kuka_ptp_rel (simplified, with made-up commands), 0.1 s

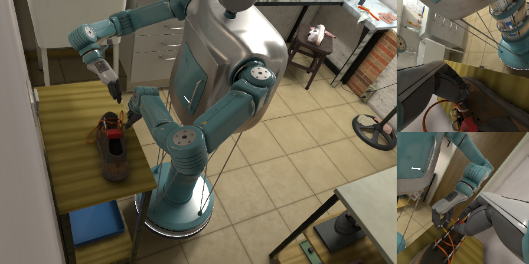R joints 55 25 -52 94 103 -78 -45, 380 -9 223, -25 27 -93, -17 93 32, 6, tips 15 32 124, 15 62 126, 7 43 74. L joints 84 32 -106 121 64 -47 -27, 344 33 123, 39 5 -92, 41 89 22, 0, tips 15 -39 124, 16 -58 125, 7 -44 67. Torso joints 407. Base. Camera 604 781 1010, -42 -54 -73, -89 38 23

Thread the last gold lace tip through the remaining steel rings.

R: PTP_REL {A1 1.88, A2 -0.53, A3 -0.61, A4 -0.63, A5 2.25, A6 -1.93, A7 -2.57}
R: GRIP(6.0)
L: PTP_REL {A1 1.09, A2 0.45, A3 -0.42, A4 0.27, A5 4.58, A6 -0.67, A7 -3.53}
